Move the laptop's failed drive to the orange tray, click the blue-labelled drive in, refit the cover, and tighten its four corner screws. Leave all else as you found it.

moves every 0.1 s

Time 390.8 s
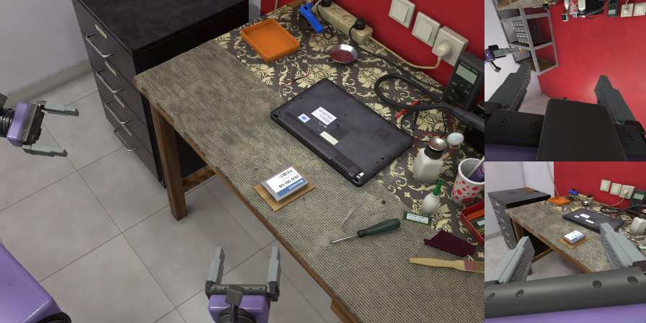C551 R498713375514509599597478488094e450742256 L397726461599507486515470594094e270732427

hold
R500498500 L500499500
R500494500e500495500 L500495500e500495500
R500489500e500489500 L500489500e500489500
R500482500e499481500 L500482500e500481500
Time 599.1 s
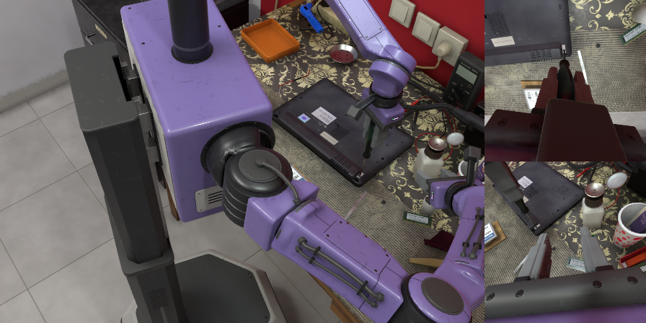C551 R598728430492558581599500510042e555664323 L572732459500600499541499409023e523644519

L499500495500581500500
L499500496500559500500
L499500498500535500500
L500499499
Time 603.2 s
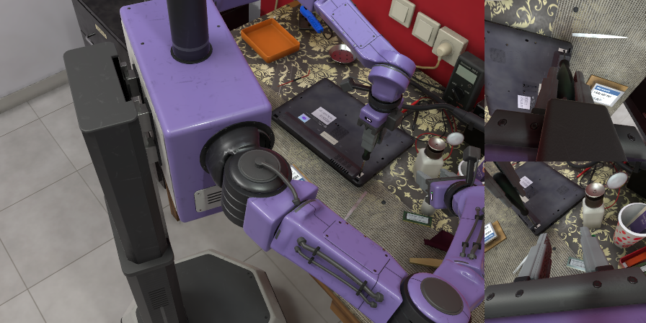C551 R598728430492557581599500510042e555664323 L571733457499600499429499430023e522662523

L500501501
L501500501
L501499500
L502499498
L503499496
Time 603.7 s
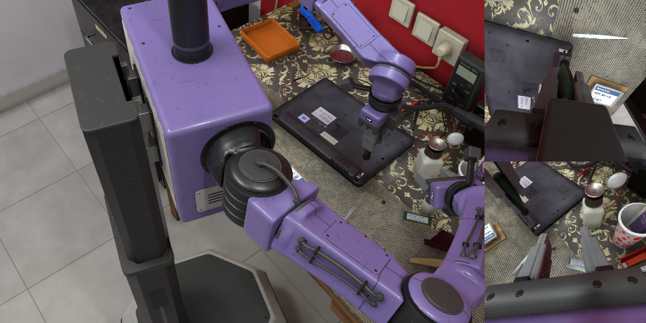C551 R598728430492558581599500510042e555664323 L571733457500600499429499429023e522662523

L504495494
L501475492
L498455492498503500500
L495452498491519500500
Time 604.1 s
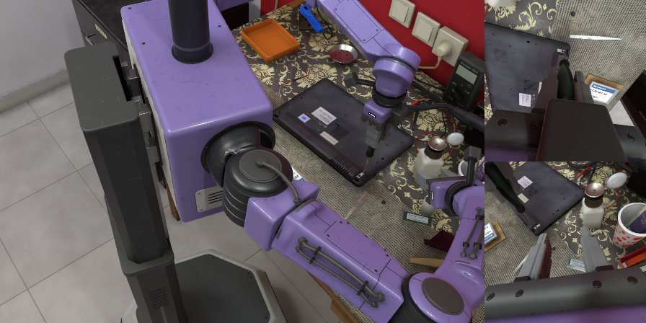C551 R598728430492557581599500510042e555664323 L572728455500600499429499430023e523660522

L494462507482538500500
L493477515473553498500
L493487520468562494500
L493494521465564488500
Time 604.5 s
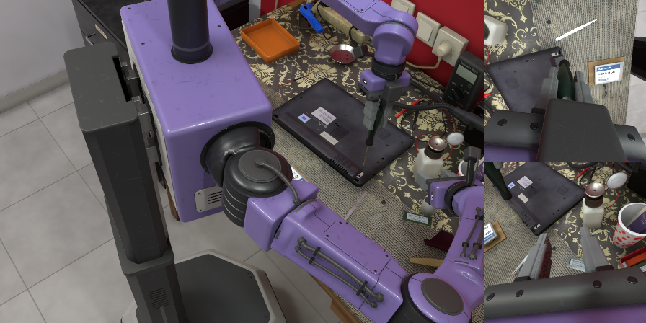C551 R598728430492557581599500510042e555664323 L570718457496597477405489470023e516659532

R497499502 L492498520463564482500
R482495512503504499500 L492501518461561475500
R464489524506507499500 L491503517460559470500
R449485534508511499500 L491507516459555464500
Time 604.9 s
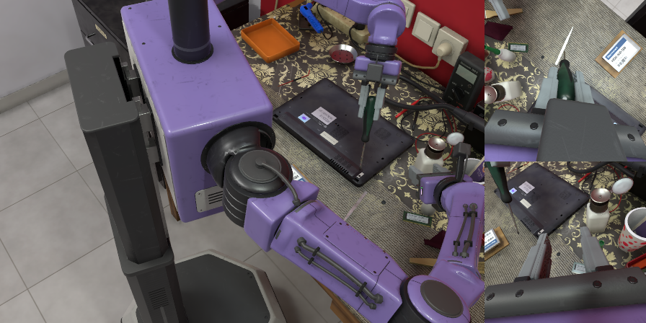C551 R592726434495555583600499506042e555664322 L567718463488580442411518543023e506668543

R441482538509512500500 L490511515458551460500
R438480541510512500500 L490515512458546455500
R436479542511512500500 L491518509457542452500
R437478541512512500500 L491521505456536448500e482545494
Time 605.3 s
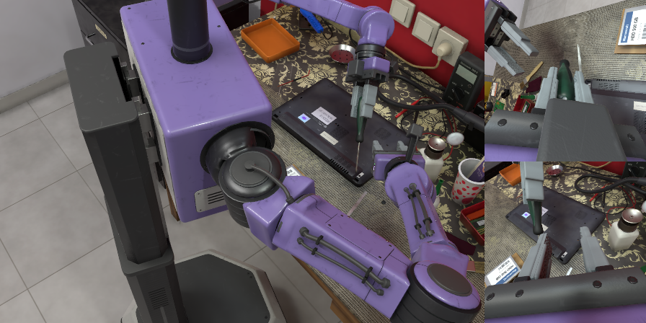C551 R573720447506546589600499494042e556657324 L564722467484554418460573556023e497679546

R442481535510512500500 L492522503457530448500e487544488
R460488522e520471541 L493517501468520461500
R478494510503506500500e511486523 L496510500481511476500
hold
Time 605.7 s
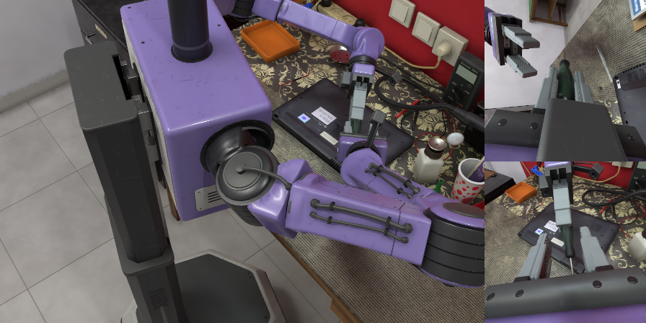C551 R560716455514540591599500484042e564644338 L562727468482532407504595531023e494690543

hold
hold
hold
hold
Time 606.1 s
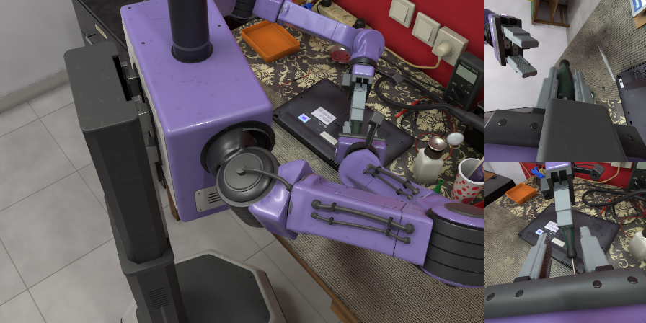C551 R560716454515539591599500484042e564644339 L562727467481531407506595530023e494691542

hold
R500500500
R501508506
R503521518
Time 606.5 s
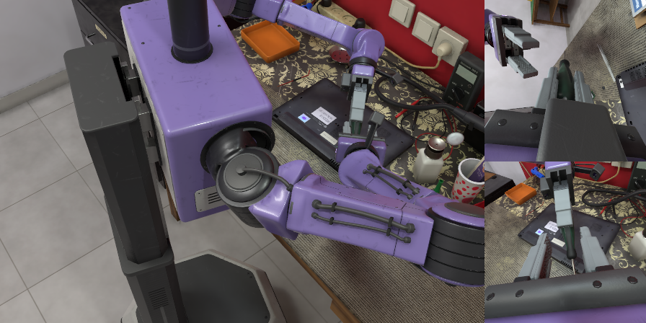C551 R560717455515539591599500484042e565644339 L562727467481531407506595531023e494691542

R505530525
R505531526
R505525521501501500500
R503518515
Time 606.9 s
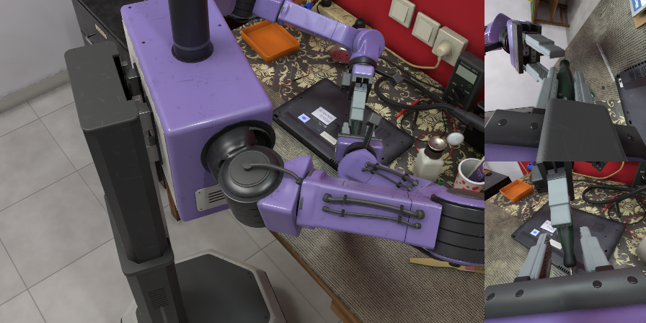C551 R562726463515539591599500484042e570651349 L562727468481531407506595530023e494691542

R501512510
hold
hold
hold
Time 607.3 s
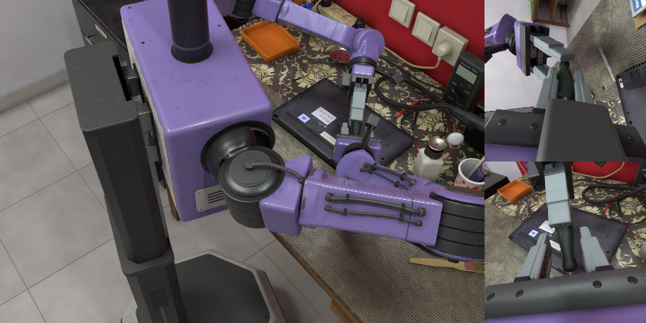C551 R562728465516538591599500483042e571654352 L562727467481531407506595530023e494691542

R500500500500500500460
R500500500500500500460
R500500500500500500463
hold
hold
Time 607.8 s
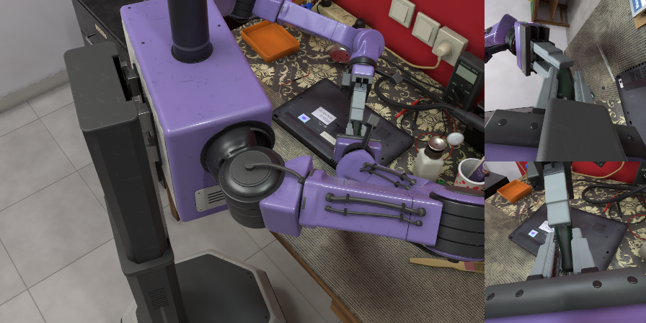C551 R562728465516538591599500483022e571654353 L562727467481531407506595530023e494691542

hold
L500500499500500500519
hold
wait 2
L500499503
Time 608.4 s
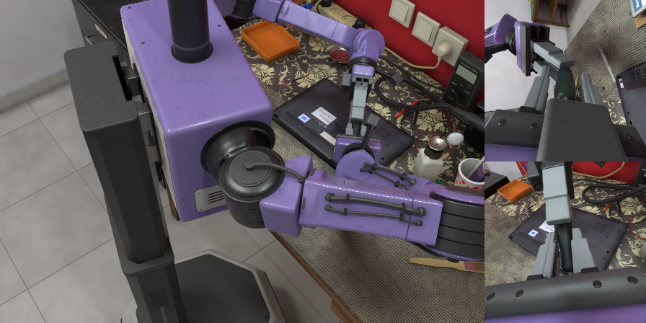C551 R562729465516539591599500483022e571654353 L562727467481531407506595530042e494691542

L501497508
L503495515
L505492523
L507489535
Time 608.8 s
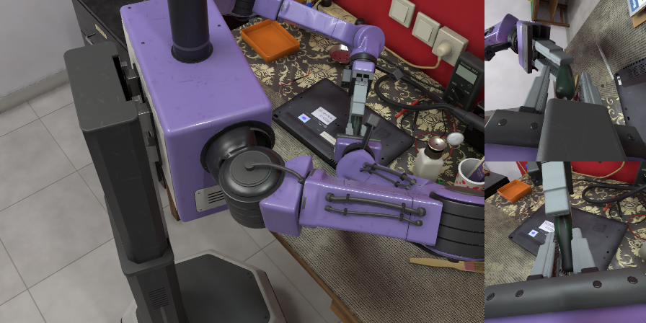C551 R562728465516539591599500483022e571654353 L563726471481531407506595530042e494690543

L509484550
R504506488496509503500 L505486559504502497500
R511519465490525508500 L496493560512504493500
R521531444485541512500e501484507 L483505558522508487500
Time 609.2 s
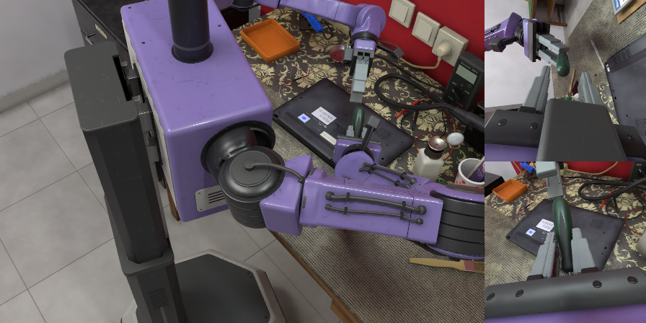C551 R563729463518540590598501479022e571652353 L565723485481533407507594532042e494684546

R529539431482552513500e502493513 L469515556532513482500
R530541426483558512500e505502520 L460522556540517479500
R523541423485561509500e507515528 L456525558544520478500
R514542425488557506500 L455526559545522480500
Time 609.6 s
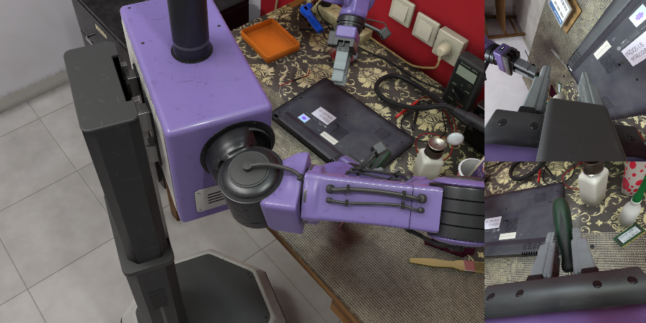C551 R572742441556559558568506427022e572652357 L554728504480569430532572562042e484674554

R507546429491547503500 L455526561545524481500
R503550443494533501500 L456524560546526484500
R501551462 L457521560546527486500
R500546480 L462523554543525490500
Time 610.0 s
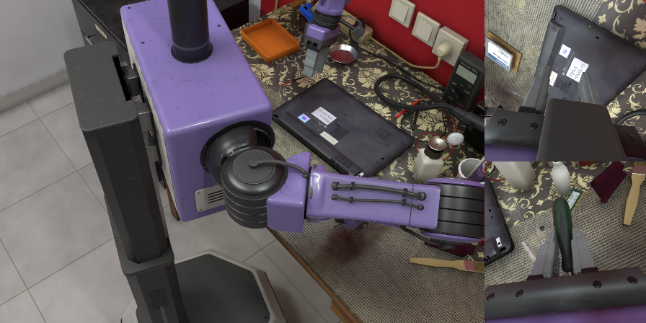C551 R574754424572564527534501406022e573662363 L542735520482594469557535574042e471666559

R499536492 L468528546536521493500e475498503
R499526497 L476541533526515496500
R499519499 L485556520515509498500
R500513499 L493556509
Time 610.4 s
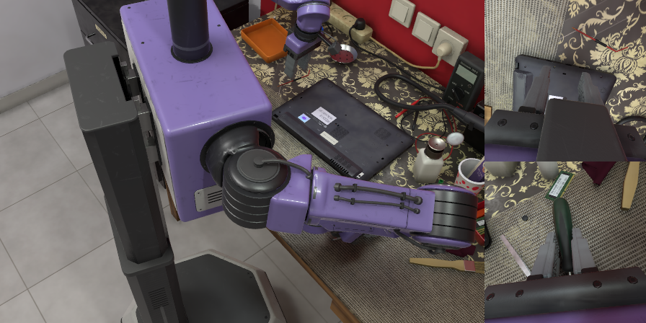C551 R574766421573564523530500405022e573670365 L532747535488599510574503567042e465667559

L497541503
R500504500500500500515
hold
hold
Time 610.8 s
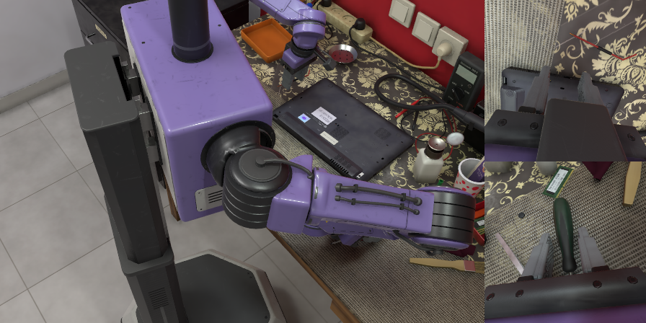C551 R574768421573564523530500405037e573671366 L531757536488598513575501566042e467670559

hold
hold
hold
R499494500
R499487500
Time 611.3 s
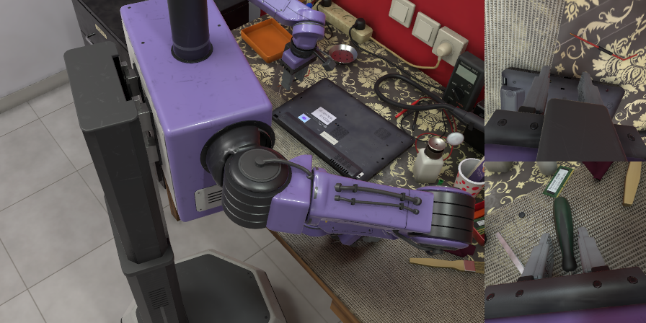C551 R574767421573564523530500405037e573671366 L531757535488598513575501566042e467670559

R500474500
R501463502499500500533 L500500500500501500528
R506456513495497501500
R511456526487492502500
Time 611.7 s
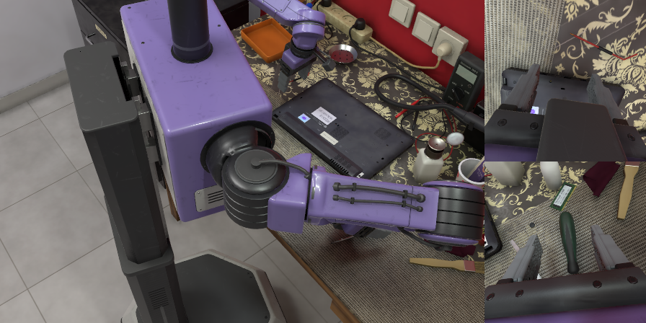C551 R575757422572565523531498405070e573664363 L531757535488598513576501565070e467670559

R513467533473480505500
R513480536459468508500
R514491540450457512500
R515495545448450515500
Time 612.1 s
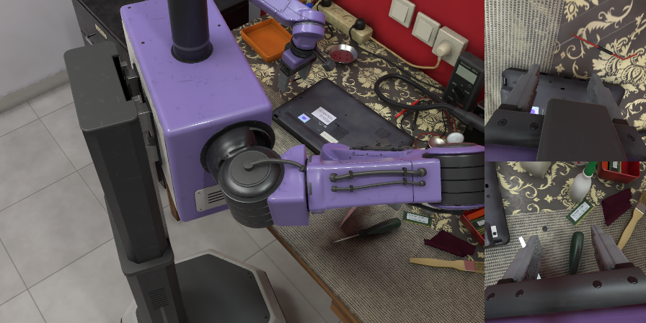C551 R580750433561578514561465429070e573650370 L531757535488598513576501565070e467670559

R516497549451447517500
R516496551456446520500
R515497550462446521500
R514496547467447523500
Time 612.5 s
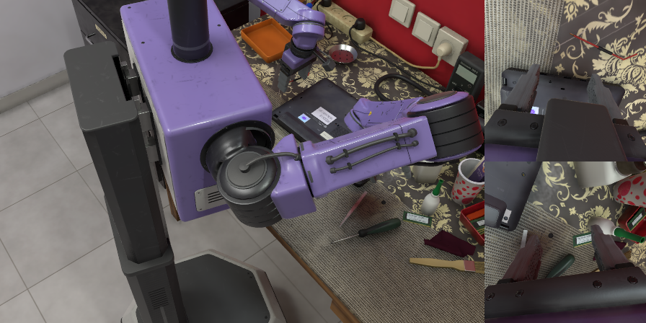C551 R585750448540592500592460493070e570641386 L531757536488598513576501565070e467670559

R512497543471446524500
R509498537474444526500
R509504532478446526500
R512518530485459521500
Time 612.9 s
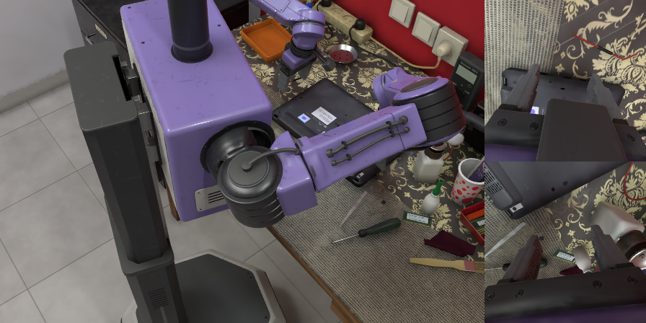C551 R588750459520598490588487546070e568645398 L531757535488598513576501565070e467670559

R515528526492474513500
R512525518
R508516509499495502500
R503506503
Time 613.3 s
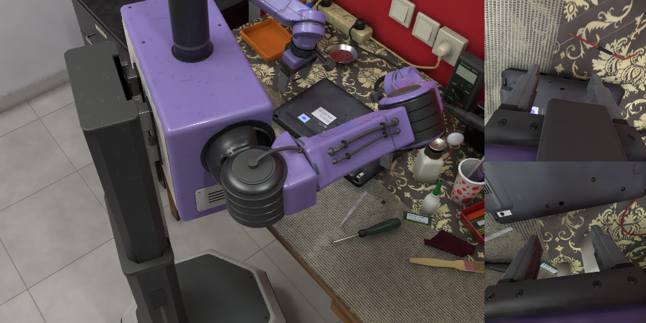C551 R592757466511598486576501565070e565656405 L531757536488598513576501565070e467670559

hold
hold
hold
hold
Re504510491 Le500501500
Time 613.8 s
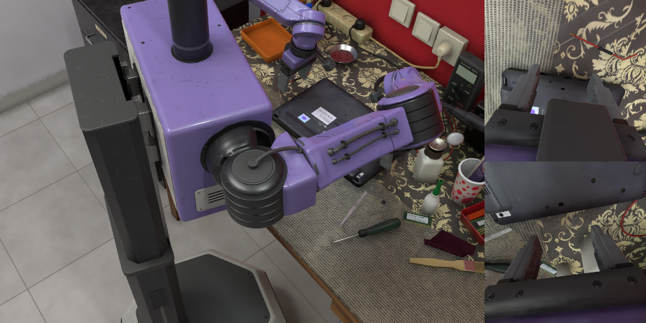C551 R592757466511598486576501565070e565657406 L531757536488598513576501565070e467670559

Re507520484
Re508529479
Re507535480
Re504537480
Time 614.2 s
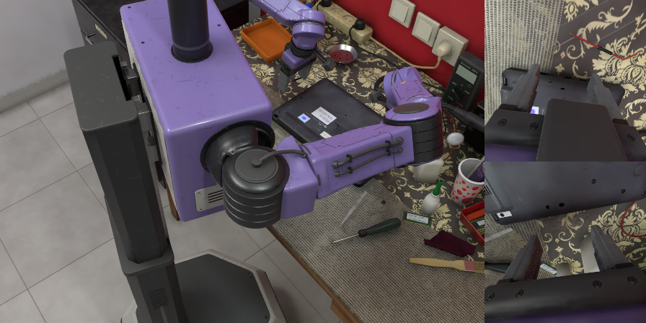C551 R592757466511598486576501565070e567664401 L531757536488598513576501565070e467670559

Re501538481
Re499537485
Re495540486
Re493539489
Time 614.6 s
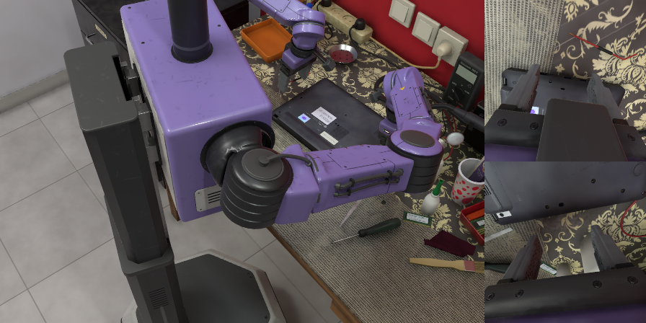C551 R592757466511599487576501565070e567676396 L531757536488598513576501565070e466670559

Re492533492
R501501499
hold
hold
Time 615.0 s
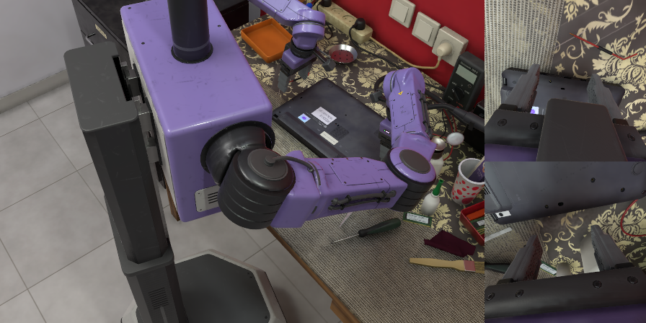C551 R592757466511599487576501565070e566684394 L531757535488598513576501565070e466670559

hold
hold
R500506500 L500506500
R500513499 L500513500500499500500
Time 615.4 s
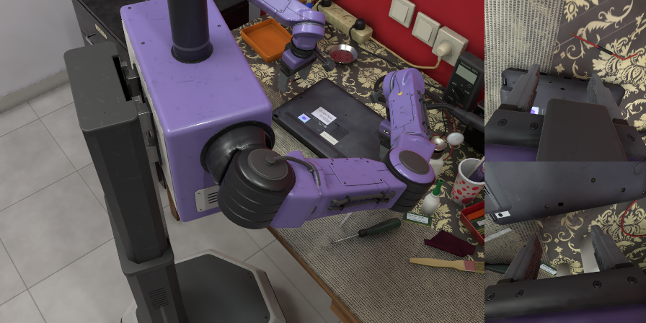C551 R592758466511598486576501565070e565684394 L531758536488598513576501565070e467670559

R499518499 L500519500
R499521499 L501521500
R499521500 L500521499
R499520501 L500520499501500499500
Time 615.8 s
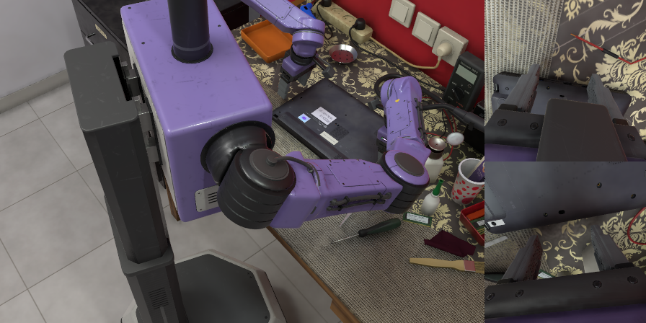C551 R592764465511598486576501565070e564687395 L531764535488598512575501566070e469672558

R498515502 L501515498
R497509503 L503509497
R496504504 L505503495
R495501506 L506501494500500500500
